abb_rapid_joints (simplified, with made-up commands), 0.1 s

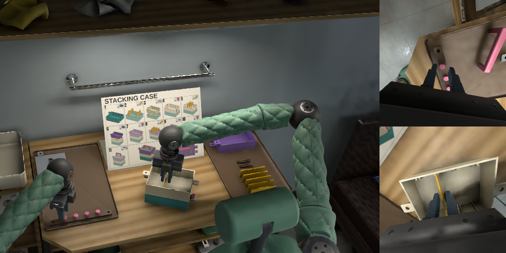R joints 110 22 -101 114 -75 80 -66, 615 81 93, 0 0 -100, -44 -90 0, 16. L joints 117 84 -112 127 95 -92 -75, 559 474 56, 0 0 -100, 89 -45 0, 28. Torso joints 444. Camera -627 538 1455, 71 -30 -64, -30 -95 11
T_ROB_R: MoveAbsJ [109.8,22.3,-100.8,113.7,-74.6,80.1,-65.5], v10, fine, tool0;
T_ROB_R: g_MoveTo 15.8;
T_ROB_L: MoveAbsJ [117.4,84.2,-111.9,126.6,94.9,-92.4,-74.8], v10, fine, tool0;
T_ROB_L: g_MoveTo 28.5;
Set_torso [444.4];

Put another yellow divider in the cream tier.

T_ROB_R: MoveAbsJ [110.4,22.5,-100.1,113.5,-73.8,80.9,-65.8], v40, fine, tool0;
